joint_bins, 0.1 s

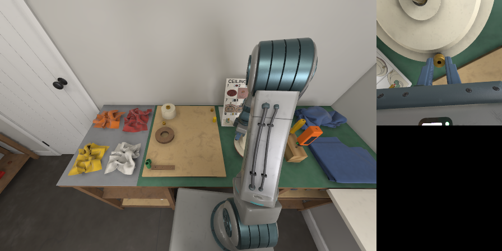R joints -10 27 -23 122 18 34 86, 473 -70 92, 0 0 -100, -93 37 0, 21. Torso joints 529. Base. Camera 0 158 716, 64 7 -77, 10 -99 0

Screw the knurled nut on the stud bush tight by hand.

121 129 119 129 135 129 156 39 128 128 128 128
